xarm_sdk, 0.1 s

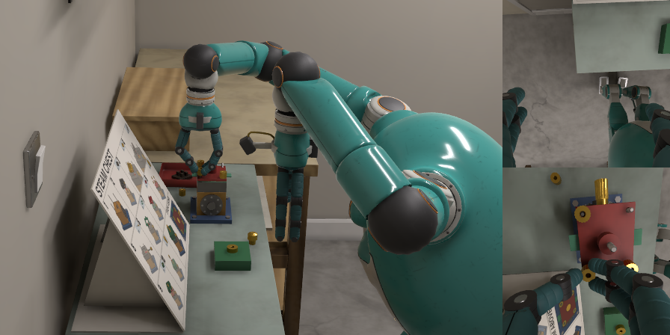R 500 -121 123, -1 0 -100, -100 -7 1, 5, tips 0 -12 145, 12 10 146, -12 10 146. L 316 309 220, 0 -1 -100, 0 -100 1, 126, tips 0 75 145, 12 -74 147, -12 -74 147. Camera 350 1574 792, 2 -93 -36, -100 -4 4
right.set_servo_cartesian([500.5, -121.0, 123.3, 179.3, -0.1, -86.1])
right.set_gripper_position(36)
right.move_thumb(0.0, -12.3, 144.8)
right.move_index(11.5, 10.5, 146.3)
right.move_middle(-11.5, 9.7, 146.4)
left.set_servo_cartesian([315.9, 309.5, 220.0, 179.6, -0.1, 0.1])
left.set_gripper_position(850)
left.move_thumb(0.0, 75.1, 145.4)
left.move_index(11.5, -74.0, 146.6)
left.move_middle(-11.5, -74.0, 146.6)

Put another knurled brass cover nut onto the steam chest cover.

right.set_servo_cartesian([500.7, -121.3, 120.5, 179.3, -0.1, -92.9])
right.set_gripper_position(0)
right.move_thumb(0.0, -4.6, 141.6)
right.move_index(11.5, 4.6, 144.1)
right.move_middle(-11.5, 4.3, 144.0)
left.set_servo_cartesian([316.0, 309.4, 219.9, 179.6, -0.1, 0.0])
